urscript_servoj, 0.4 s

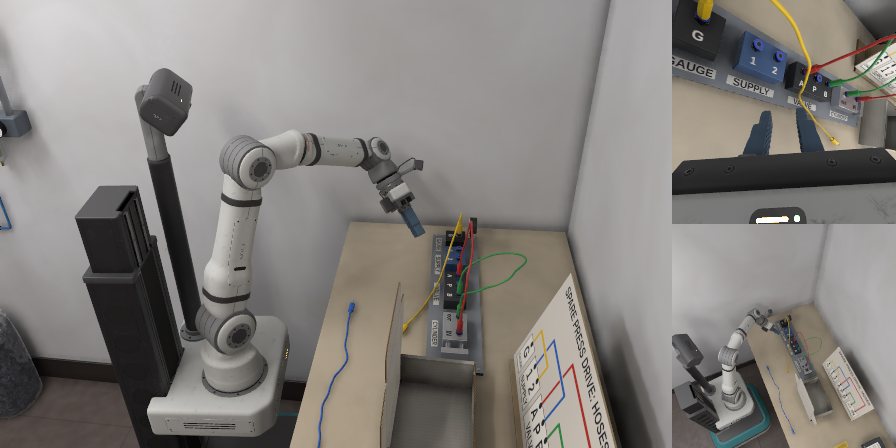R joints -43 12 101 -46 72 40, 517 217 109, 50 -47 -73, 16 -77 62, 27. Torso joints 222. Base. Camera 437 -1088 965, -8 84 -54, 100 7 -5
servoj([-0.7509, 0.2008, 1.7594, -0.8076, 1.2529, 0.6990])
rq_move(192)
set_torso([0.222])
set_base([0.000, 0.000, 0.0000])

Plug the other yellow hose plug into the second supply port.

servoj([-0.6714, 0.2130, 1.7481, -0.7406, 1.4758, 0.2481])
set_base([0.000, 0.000, -0.0005])
